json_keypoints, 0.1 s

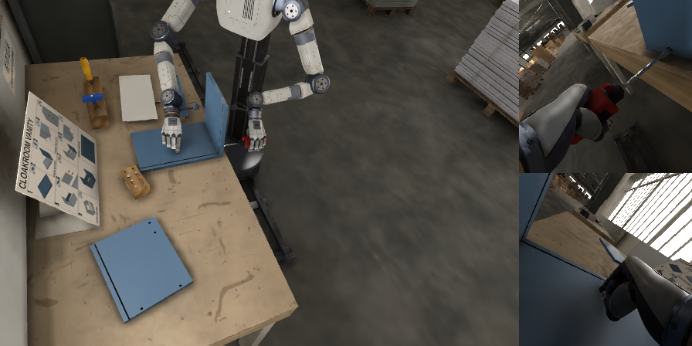R 710 47 876, 39 27 -88, 73 50 47, 0, tips 21 44 80, 17 48 125, 6 44 74, -10 40 66, -22 39 60. L 463 281 812, 17 5 -98, -75 -64 -16, 2, tips 14 -36 121, 21 -59 123, 4 -47 121, -13 -54 122, -28 -60 109. Base. Camera 1463 598 1888, -63 -15 -76, -42 89 16
{"right": {"points": [663.8, 14.4, 981.8, 702.8, 41.5, 871.2, 717.4, 51.6, 880.6], "thumb": [21.0, 44.4, 80.4], "index": [17.0, 48.3, 124.6], "middle": [6.3, 43.6, 74.5], "ring": [-9.7, 39.8, 66.1], "little": [-22.1, 38.6, 59.9]}, "left": {"points": [442.2, 275.2, 930.4, 454.7, 273.7, 810.6, 471.3, 287.8, 814.2], "thumb": [14.5, -35.6, 121.4], "index": [20.8, -58.8, 123.1], "middle": [4.3, -46.7, 121.1], "ring": [-12.6, -54.0, 121.8], "little": [-27.9, -60.2, 108.9]}, "base": [0.0, 0.0, 0.000]}

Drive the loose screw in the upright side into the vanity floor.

{"right": {"points": [663.9, 14.2, 958.3, 700.0, 38.9, 846.1, 714.7, 49.2, 854.9], "thumb": [21.6, 45.4, 81.1], "index": [21.0, 31.4, 116.6], "middle": [6.3, 43.5, 74.4], "ring": [-9.8, 39.8, 66.0], "little": [-22.0, 38.5, 60.4]}, "left": {"points": [449.1, 268.0, 931.1, 463.5, 269.8, 811.6, 478.7, 282.3, 815.3], "thumb": [18.3, -61.1, 111.3], "index": [20.6, -46.9, 119.2], "middle": [4.3, -46.6, 121.0], "ring": [-12.6, -54.1, 121.7], "little": [-27.1, -59.1, 108.7]}, "base": [0.0, -0.1, 0.000]}
